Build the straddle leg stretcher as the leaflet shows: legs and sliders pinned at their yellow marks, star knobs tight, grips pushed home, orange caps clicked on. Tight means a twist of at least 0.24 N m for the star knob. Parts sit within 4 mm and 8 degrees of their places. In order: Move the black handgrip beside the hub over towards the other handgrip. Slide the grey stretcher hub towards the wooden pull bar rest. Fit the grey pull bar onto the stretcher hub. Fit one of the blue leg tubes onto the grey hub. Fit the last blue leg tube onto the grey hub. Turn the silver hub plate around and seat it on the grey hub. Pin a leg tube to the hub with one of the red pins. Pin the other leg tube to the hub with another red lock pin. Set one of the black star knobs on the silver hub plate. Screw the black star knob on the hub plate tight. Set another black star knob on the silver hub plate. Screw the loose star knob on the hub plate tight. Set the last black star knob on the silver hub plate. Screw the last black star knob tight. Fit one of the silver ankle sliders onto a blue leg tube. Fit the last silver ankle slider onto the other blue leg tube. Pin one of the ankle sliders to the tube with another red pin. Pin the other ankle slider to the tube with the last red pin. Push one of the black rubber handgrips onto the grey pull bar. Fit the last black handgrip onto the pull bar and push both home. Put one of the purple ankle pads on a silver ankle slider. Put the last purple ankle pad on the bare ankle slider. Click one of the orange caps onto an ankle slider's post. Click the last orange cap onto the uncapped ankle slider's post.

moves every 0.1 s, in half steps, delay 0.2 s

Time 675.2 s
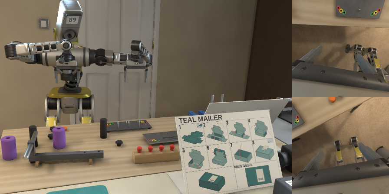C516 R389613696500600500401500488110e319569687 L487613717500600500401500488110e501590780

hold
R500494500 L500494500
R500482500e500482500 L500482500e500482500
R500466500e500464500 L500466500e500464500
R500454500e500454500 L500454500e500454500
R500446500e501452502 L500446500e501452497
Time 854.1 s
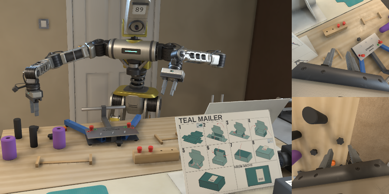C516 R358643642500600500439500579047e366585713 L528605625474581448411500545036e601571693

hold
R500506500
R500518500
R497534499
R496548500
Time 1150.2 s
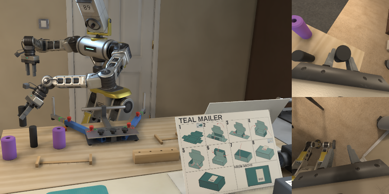C516 R320616745500600500411500546043e318578815 L355634616443574464446501584032e461588638

L608428510
L610430509
L608432510
L605434509
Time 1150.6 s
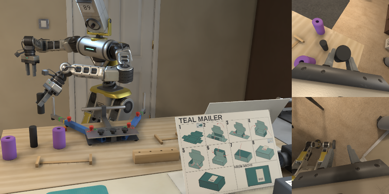C516 R320616745500600500411500546043e318578815 L378618619443574464446500584032e484580638

L599440510
L574454508
L546472505
L522488501
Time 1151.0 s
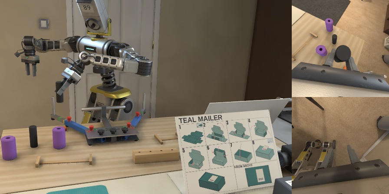C516 R320616745500600500411500546043e318578815 L399604621443574464446500584032e503573644

L506496499
hold
hold
B499500502
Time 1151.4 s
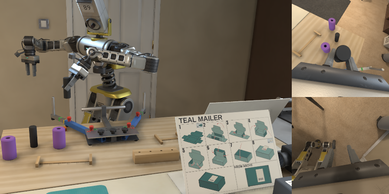C516 R320616745500600500411500546043e318578815 L403602622443574464447500585032e506572646

B499500507
B500500515
B500500523
R499500498 L502500499500498500500 B500500531
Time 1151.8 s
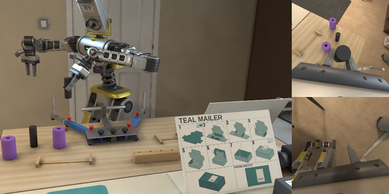C516 R320616743500600500410500544043e317578813 L406602621444574463445500583032e508572648

B500500538
L502500499 B500500546
R501500497 B500500552
L502500499 B500500558
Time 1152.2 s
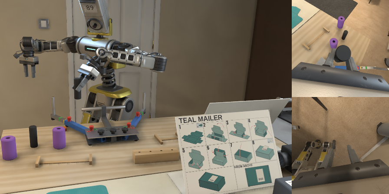C516 R322616733500600500407500536043e313578804 L419602619448574457437500577032e516572653

B500500563
B500500569
B500500573
B500500577
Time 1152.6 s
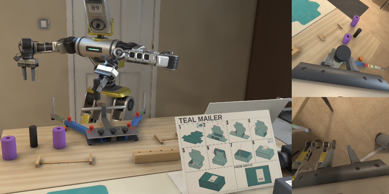C516 R330616709500600500401500516043e305578775 L448602619458574447422500562032e537572675

B500500579
L501500502 B500500581
B500500583
B500500584
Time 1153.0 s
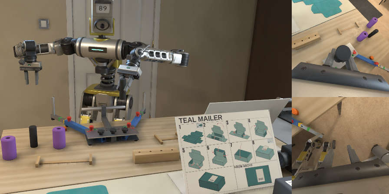C516 R344616686500600500400500492043e305578744 L481602626472574439409500542032e554572701

B500500583
L500500500 B500500582
R500500500 B500500581
B500500578
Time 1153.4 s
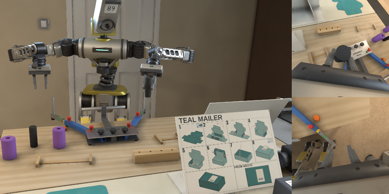C516 R364616665500600500405500467043e312578712 L512602642488574434402500518032e564572733

B500500575
B500500571
B500500566
B500500561
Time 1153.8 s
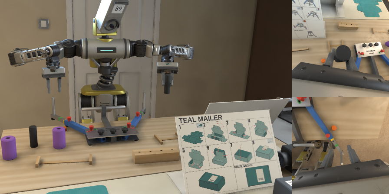C516 R387616652500600500415500447043e325579685 L536602662503574433400500495032e566572763

L499500498 B500500555
B500500549
R498500501 B500500542
B500500535
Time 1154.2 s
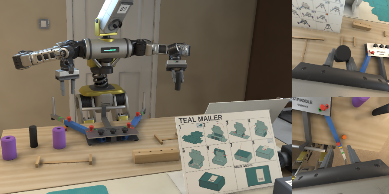C516 R403616646500600500425500434043e336579671 L549602679513574434402500480032e564572780

B500500527
L499500498 B500500519
B500500511
R497500499 L499500498
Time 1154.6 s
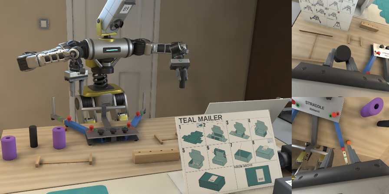C516 R415616643500600500432500427043e347578660 L556602691520574436405500470032e560572796

hold
hold
hold
hold
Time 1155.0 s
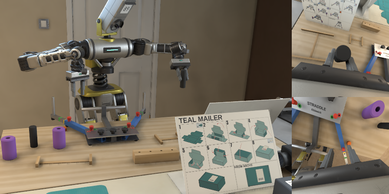C516 R415616643500600500432500426043e347578659 L557602691521574436405500470032e560572796

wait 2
R491504489496504500500
R478508475489508496500
R459516453481514493500
R442522432473518490505
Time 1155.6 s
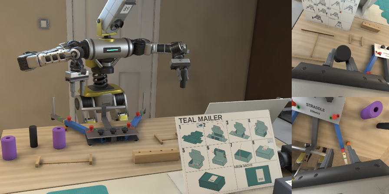C516 R413617640501600496430498429043e345577661 L557602691521574436405500470032e560572796

R432528419470522487500
R427528412467526485509
R424528411466526483500
R424526411467524480503
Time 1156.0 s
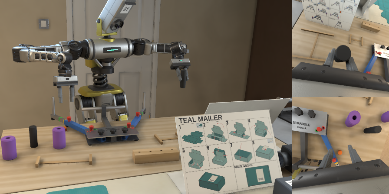C516 R402622626507597478421492440053e336569670 L557602691521574436405500470032e560572796

R424526411468524477500
R425526413468524477500
R430524418470522477500
R435522426473518479500
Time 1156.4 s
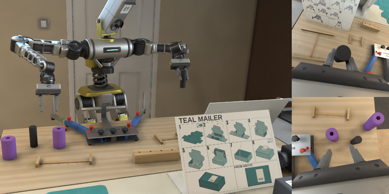C516 R384628604515586451409493460056e329558682 L557602691521574436405500470032e560572796

R451516445479514483500
R471512465486508489500
R486506484493504494500
R496502495
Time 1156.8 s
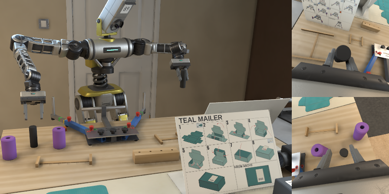C516 R373632592519575437405499470056e329558682 L557602691521574436405500470032e560572796

hold
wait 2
R502508499
R501518497
R501534497
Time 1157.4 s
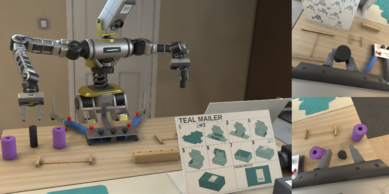C516 R372632592520574436404500471056e329558682 L557602691521574436405500470032e560572796

R501548497
R501558497
R499562498
R500560500
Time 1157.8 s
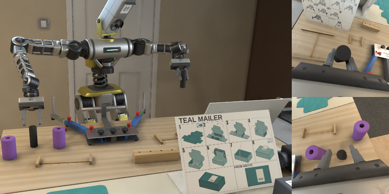C516 R373640591520574436404500471056e330563678 L557602691521574436405500470032e560572796

R500552500
R500538500
R500524500
hold
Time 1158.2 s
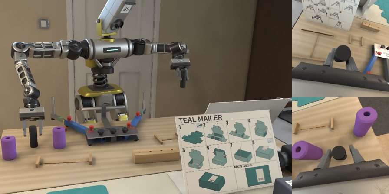C516 R373652591520574436404500471056e332568675 L557602691521574436405500470032e560572796

R501502502
R500500500
R500500500500500500497
R500500500
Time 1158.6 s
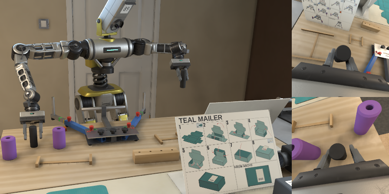C516 R373655591520574436404500471056e333569674 L557602691521574436405500470032e560572796

R500500500500500500497
hold
R500500500500500500497
hold
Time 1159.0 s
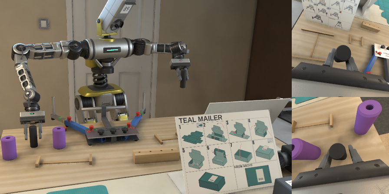C516 R373655591520574436404500471050e333569674 L557602691521574436405500470032e560572796

R500500500500500500497
hold
R500500500500500500497
hold
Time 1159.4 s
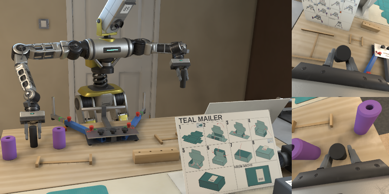C516 R373655591520574436404500471044e333569674 L557602691521574436405500470032e560572796

R500500500500500500497
hold
R500500500500500500497
hold
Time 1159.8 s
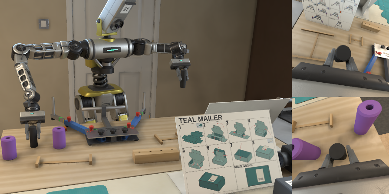C516 R373655591520574436404500471038e333569674 L557602691521574436405500470032e560572796

R500500500500500500497
hold
R500500500500500500497
hold
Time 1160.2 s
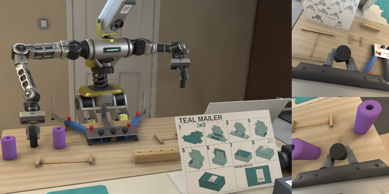C516 R373655591520574436404500471033e333569674 L557602691521574436405500470032e560572796

R500500500500500500497
R500500500500500500497
R500500500500500500497
R500500500500500500497
hold
R500494500500500500497 L496504500500498504500
R500484500 L487510501501494513500
R500468500502500499500 L475520503504486529500
R501448502505502496497 L459534506508478547500
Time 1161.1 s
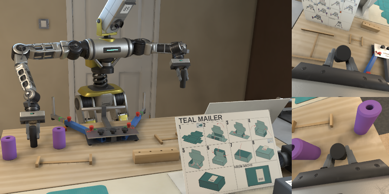C516 R373654591520574436404500471032e332568675 L556602691520575436405498468032e560572796

R501440513514510487500 L451542507510474555500
R506446532526518475500e486468528 L451540507511472552500
R511454548535524466500 L452536506512472550500
R517464567546530461500 L448540506518470553500
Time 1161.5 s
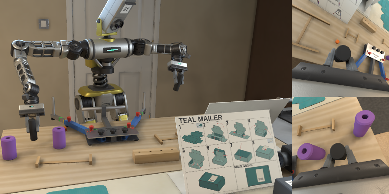C516 R373643593521578441403508476031e330561679 L547610692503582443417469452032e560574794

R522476587554536460500 L442544509520468559500
R525486598559540460500 L438546509526464561500
R525494603560542464500 L438544509529464559500
R527502602562542467500 L438544509533464558500
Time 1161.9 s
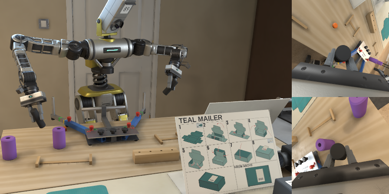C516 R377636609533587463408538507031e328555686 L536619694480585452449449431032e561578790

R527506602564544471500 L438544509535464557500e500518480
R525510603566544476500 L437542507538464555500
R525514603570542479500 L437540507542466553500
R527518602571540483500 L437540507546468552500
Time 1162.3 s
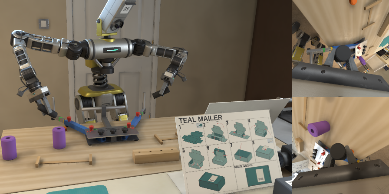C516 R382636631546588491428543554031e327551690 L522628695455581464493456410032e561582785

R528520599572538489500 L438540509547470549500
R531524596572536494500 L430548506536478536500
R533528591573534495500 L420556503521488521500
R535534576567530498500 L414554500509496509500
